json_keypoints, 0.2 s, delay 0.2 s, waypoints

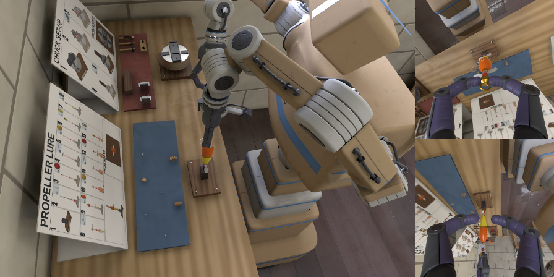R 317 -131 216, 11 49 -87, -97 24 1, 20, tips 0 -18 130, 0 19 131. L 363 54 258, 0 0 -100, 39 92 0, 10, tips 0 14 129, 0 -13 130. Base. Camera 507 486 944, -17 -52 -84, -98 20 8
{"right": {"points": [303.8, -189.7, 320.3, 336.8, -136.0, 216.2, 297.6, -126.4, 216.5], "thumb": [0.0, -18.5, 130.2], "index": [0.0, 18.5, 131.2]}, "left": {"points": [362.0, 54.5, 378.0, 368.5, 68.1, 258.0, 356.6, 40.2, 258.0], "thumb": [0.0, 14.3, 129.0], "index": [0.0, -12.6, 129.7]}, "base": [0.0, 0.0, 0.000]}

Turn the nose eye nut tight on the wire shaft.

{"right": {"points": [303.0, -189.6, 320.4, 336.7, -135.7, 216.6, 297.4, -125.7, 217.0], "thumb": [0.0, -18.4, 130.2], "index": [0.0, 18.6, 131.1]}, "left": {"points": [362.9, 55.0, 378.3, 372.4, 57.5, 258.3, 353.4, 51.2, 258.3], "thumb": [0.0, 10.2, 127.2], "index": [0.0, -6.0, 126.8]}, "base": [0.0, 0.1, 0.001]}
